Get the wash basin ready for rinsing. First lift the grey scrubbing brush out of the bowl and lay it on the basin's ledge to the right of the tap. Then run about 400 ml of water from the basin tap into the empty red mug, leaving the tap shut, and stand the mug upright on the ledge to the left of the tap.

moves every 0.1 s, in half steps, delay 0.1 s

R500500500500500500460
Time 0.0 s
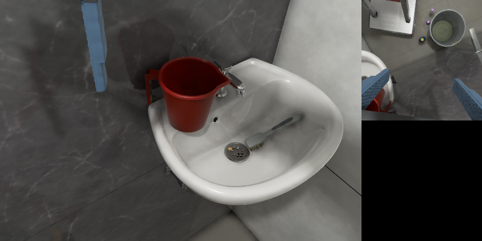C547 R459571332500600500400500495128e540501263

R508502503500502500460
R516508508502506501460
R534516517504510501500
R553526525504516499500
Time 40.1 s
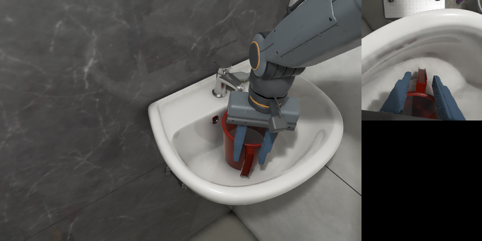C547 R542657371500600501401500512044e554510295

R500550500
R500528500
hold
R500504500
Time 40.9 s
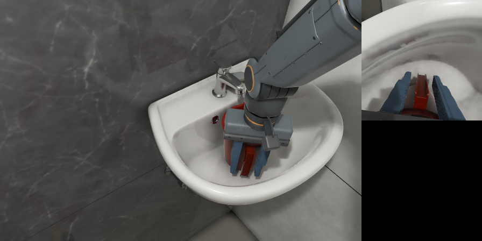C547 R542667371500600502401500512044e553515302

hold
R500500500500500500476
hold
hold
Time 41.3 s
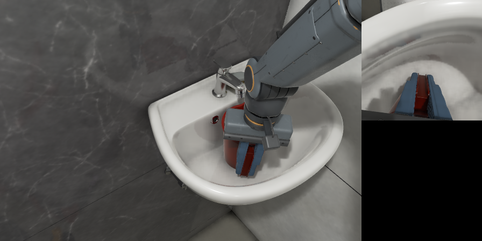C547 R542667371500600502401500512018e553515302

hold
R500494500
R500488500
R501484503
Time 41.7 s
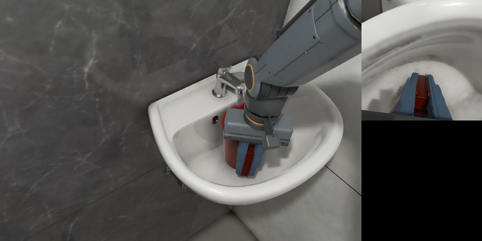C547 R542667370500600500401500512018e553515302

R501482503
hold
R499490502
hold
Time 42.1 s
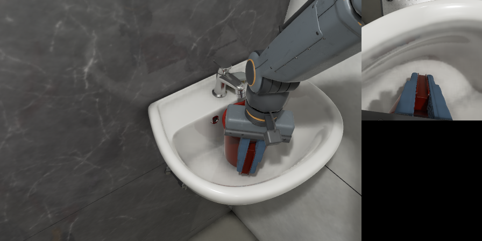C547 R543664371500600500401500512018e554514301

R499494502504500499500
hold
hold
R500496494504502501500
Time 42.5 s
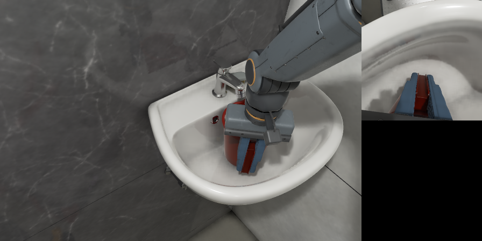C547 R542664371500600501401500512018e554513301

R496492486504504501500
R494486475503506499500
R491482467501508498500
R486474461500510500500
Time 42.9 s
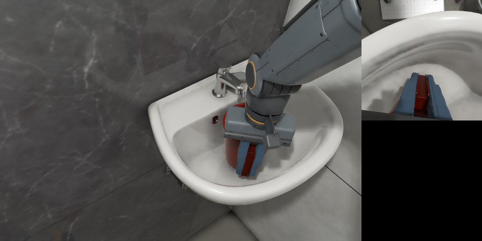C547 R542662367500600501401500516018e554512298

R482462462502512501500
R478448467502514501500
R475436476502514501500
R468428489501512498500
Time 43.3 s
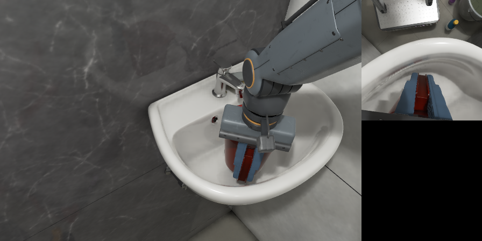C547 R537654359500600500403500525018e553507288

R461424497503512499500
R453424507502510501500
R448428513502510501500
R443440522503510499500
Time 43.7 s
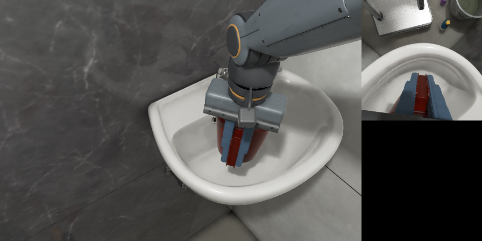C547 R528638358500600500406500534018e553503278

R439450529503510499500
R437462541502510501500
R437476552504510501500
R439488557504510501500
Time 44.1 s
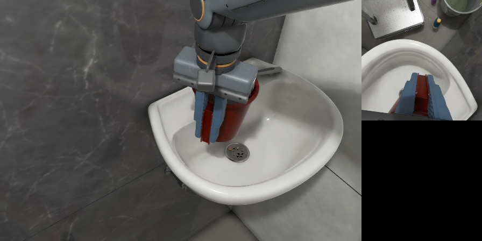C547 R515628365500600499409500541018e549504279

R443496558504508499500
R451504553504506499500
R460510541
R473514529502502501500
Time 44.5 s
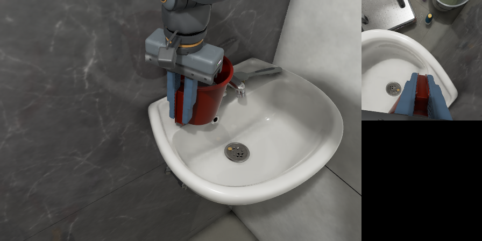C547 R503629376500600500411500546018e542509289

R483516517
R494514511
R499512504501500498526
R502506501
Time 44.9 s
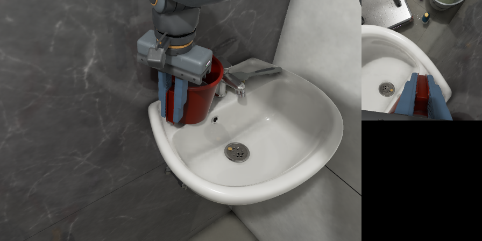C547 R499633380499600499412499547018e539512295

hold
hold
hold
hold
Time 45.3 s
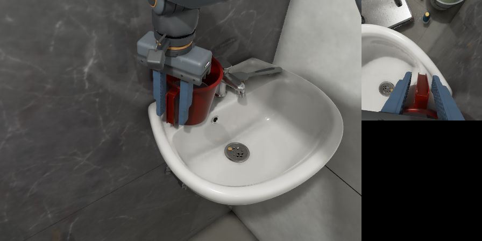C547 R499633380500600500412500547044e539513295

hold
hold
R496494492
R492482482
